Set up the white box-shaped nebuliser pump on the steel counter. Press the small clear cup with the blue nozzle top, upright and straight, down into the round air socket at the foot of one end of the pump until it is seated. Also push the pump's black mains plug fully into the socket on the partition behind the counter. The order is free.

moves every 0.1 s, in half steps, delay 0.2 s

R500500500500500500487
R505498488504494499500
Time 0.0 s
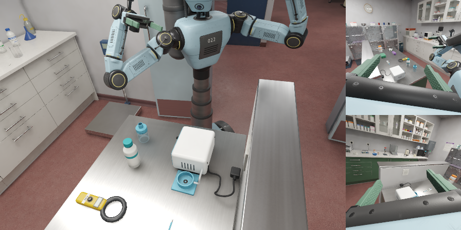C541 R472576472565507425432461438110e421635474 L586562494424507435438525575110e655627536

R512494471510486499470e495516510
R521490447518474496500e497518511
R528486424525464494479e501512504
R542492407531462492500
R555502401532464494500
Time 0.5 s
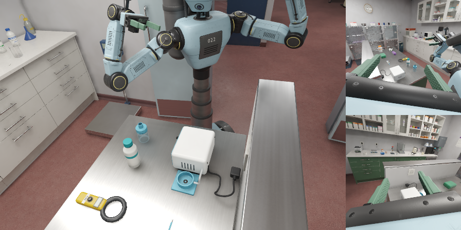C541 R477573461578514439444472422062e421637475 L586562494424507435438525575110e655627536

R564512402529468497500
R569520407525474499500
R573528412523480501500
R573536420521484502500e510468480
R573542427518486503500e539486456
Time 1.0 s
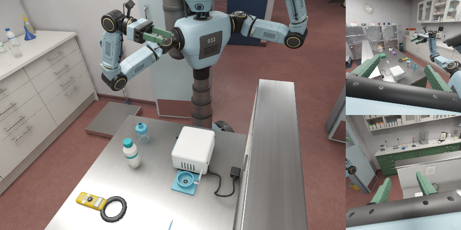C541 R494577435591525468468497405062e419631475 L586562494424507435438525575110e655627536

R581548430516488505500
R585558431518490509500
R585564436516492512500
R582570441514494512500
R577576446513494515500
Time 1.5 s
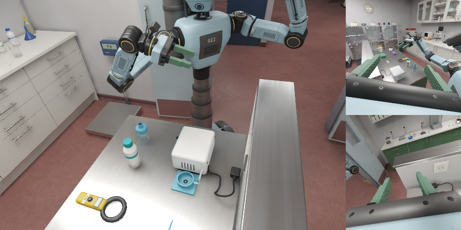C541 R514591415592535483478512403062e434630461 L586562494424507435438525575110e655627536

R576580449509496516500
R573586452507498517500
R567592454506500519500
R561596455505500522500
R555602455503502524500
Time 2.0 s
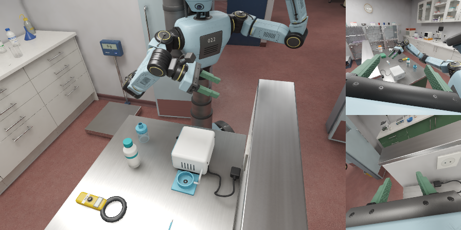C541 R534614401586549490479519404062e452633453 L586562494424507435438525575110e655627536

R549606455502502527500
R540608454499502530500
R529610453495504531500
R517612447492504534500
R500612439487504540500
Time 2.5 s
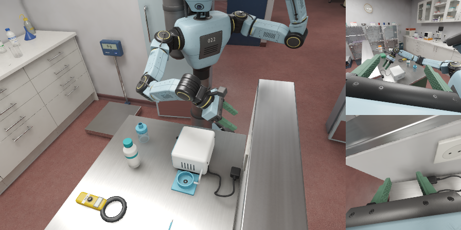C541 R546643388571570490473514405062e467635449 L586562494424507435438525575110e655627536

R486604437484506541500
R477592440481506540500
R476570449484504535500
R480546464489502524500
R489526478493502513500
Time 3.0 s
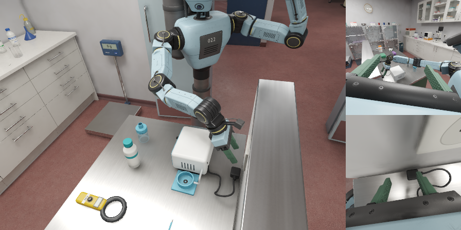C541 R543670373543588478468491406062e481633448 L586562494424507435438525575110e655627536

R494510489497502505500
hold
R500500500
hold
hold
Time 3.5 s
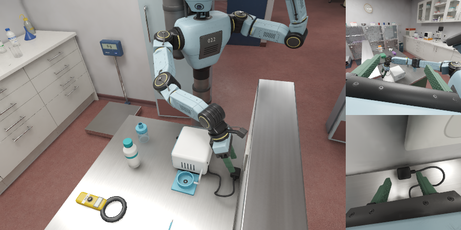C541 R542674370537590475468487406062e484632448 L586562494424507435438525575110e655627536

R496512499505502496500
R493524498510504493500
R492532496510504493500
R497530497509502495500
R501528497505502496500
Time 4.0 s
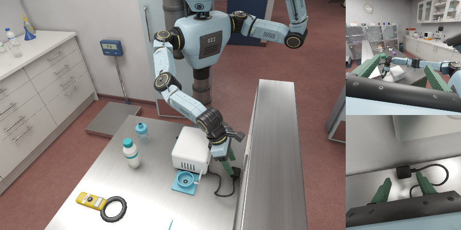C541 R540678370540589479465494406062e486633448 L586562494424507435438525575110e655627536

R503524497
R504524499
R503520497
R503512497
hold
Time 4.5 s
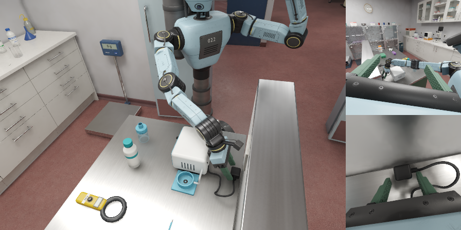C541 R541685369541589481464496407062e490633449 L586562494424507435438525575110e655627536

hold
hold
R500500500500500500460
R500500500500500500460
R500500500500500500460
R500500500500500500460
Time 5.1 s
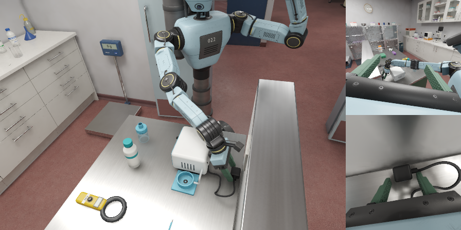C541 R541685369541589481464496407048e491633449 L586562494424507435438525575110e655627536

R500500500500500500490
R500500500500500500490
R496490501500500500490
R493470504
R483454507
R470444512
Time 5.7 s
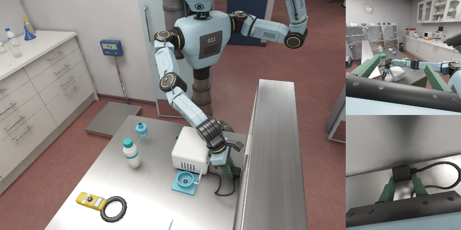C541 R541684369541589481464496407039e489633448 L587562494424507435438525575110e655627536

R462448514
R466460511
R477474507502500499500
R491488505
R496496501
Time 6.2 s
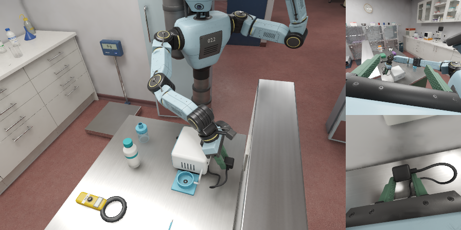C541 R533671372541589481465496407039e476632448 L586562494424507435438525575110e655627536

hold
hold
hold
R502494499 L500494500
R502480499e503488501 L500482500e500482500
R500466500e503474501 L500466500e500466500
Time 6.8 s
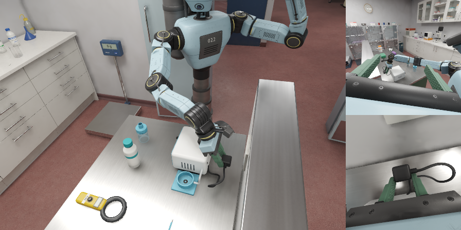C541 R532670372541589481465497407039e476632448 L586562494424507435438525575110e655627536

R500452500e500460500 L501452502e499454498
R498456501e498462501 L499456503e499456498
R498462501e498464501 L500464500e500462500
R500464500e498464501 L499464498e500464500
R500466500e500466500 L500468500e500468500
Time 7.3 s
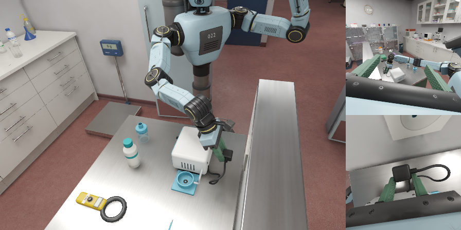C541 R532660372541589481465497407039e476623448 L586551494424507435438525575110e655616536

R500462500e500464500 L500464500e500466500
R500462500e500462500 L500462500e500462500
R500460500e498460501 L500462500e500462500
R500462500e498460501 L501462502e500462500
R500460500e498462501 L501462502e500462500
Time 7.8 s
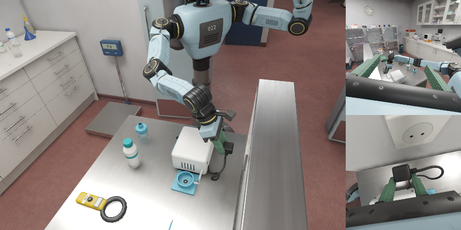C541 R532651372541589481465497407039e476613448 L586542494424507435438525575110e655606536

R500466500498500501500e498466501 L500470500e501468502
R500480500e499476503 L500482500e501482504
hold
L500500500
hold
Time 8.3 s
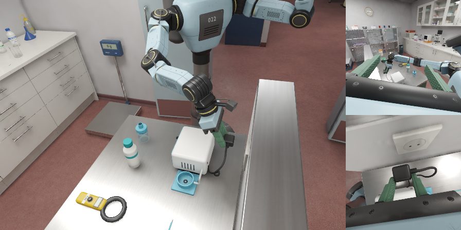C541 R533643372541589481465497407039e476605448 L586534494424507435438525575110e655600536

hold
R500496500499502498500
R501498502501514489500
R503500501502528479500
R503498501501540468500
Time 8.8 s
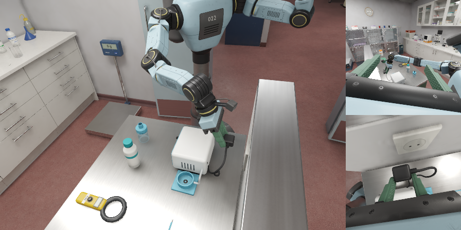C541 R533643372542589481463497407039e474607448 L586534494424507435438525575110e655600536

R503496503501548464500
R504496505504548459500
R505496503507546456500
R505496503509544455500
R507496502509544455500
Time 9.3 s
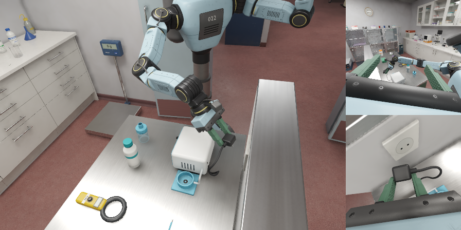C541 R533642373556574463432517429039e461618454 L586534494424507435438525575110e655600536

R507496502510542453500
R507496502512538450500
R507494502513534448500
R509494503512532446500
R511494503514530445500
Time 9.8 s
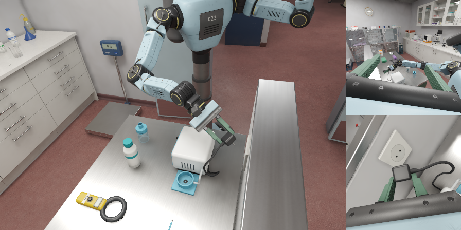C541 R535641373566551445426555461039e454629462 L586534494424507435438525575110e655600536

R511494503515526443500
R511494501515522443500
R511494501515520443500
R513492502515518441500
R513494502513514441500
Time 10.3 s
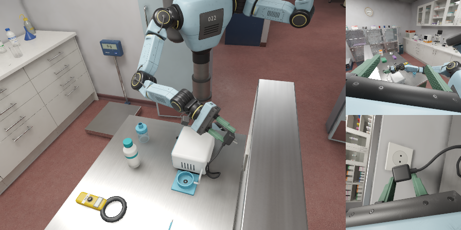C541 R537640373571523433458590486039e458643471 L586534494424507435438525575110e655600536

R509496501512510452500
R506496500510508465500
R504498499507504481500
R502500499502502493500
hold
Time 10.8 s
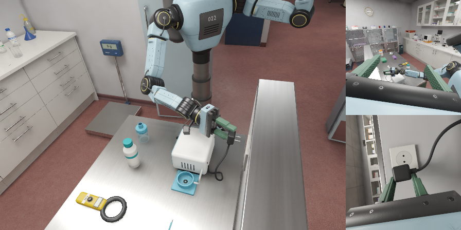C541 R539639374568500427499600499039e465650477 L586534494424507435438525575110e655600536

hold
hold
hold
R498502486
R497504471
R494506462502500499500
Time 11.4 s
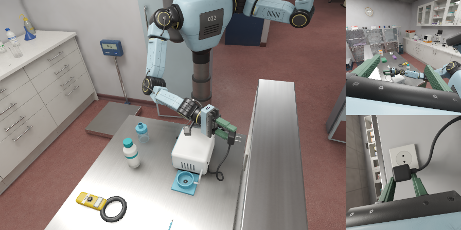C541 R539639372568499426500600500039e464650476 L586534494424507435438525575110e655600536

R492508461e496470468
R492508463e516484476
R498506467e531494486
R507502475e532496490
R514502485e527496492
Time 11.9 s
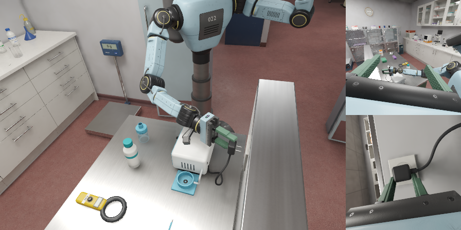C541 R538641362568500426501600500039e467644469 L586534494424507435438525575110e655600536

R518500492e521498493
R519498494e519498494
R522498491e525496492
R524498488e523494493
Re517496495
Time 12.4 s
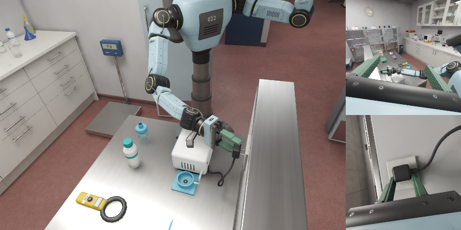C541 R542641360567500426501600501039e472643467 L586534494424507435438525575110e655600536

hold
hold
hold
R505498496
R501498497499500503515
hold
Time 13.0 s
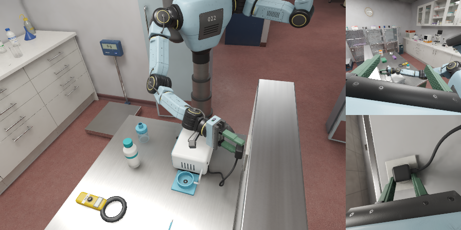C541 R543641360568500426501600501039e473643467 L586534494424507435438525575110e655600536

hold
hold
R497500503
R485500507
R473502508
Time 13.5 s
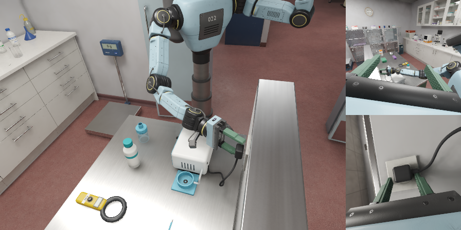C541 R543641360568500426500600501054e472642467 L586534494424507435438525575110e655600536

R465502509500498500500
R461502504500494500497
R474500496501484502500
R485500486501476502500
R492498482500474500500
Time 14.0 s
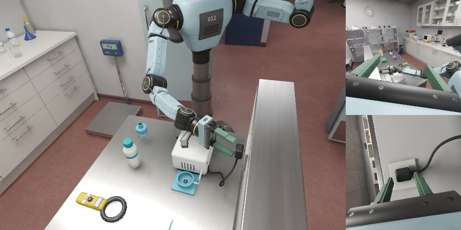C541 R535641361572501430500600501051e468643468 L586534494424507435438525575110e655600536

R493498485500476500500
R495498491500486500500
hold
hold
R500500500500500500462
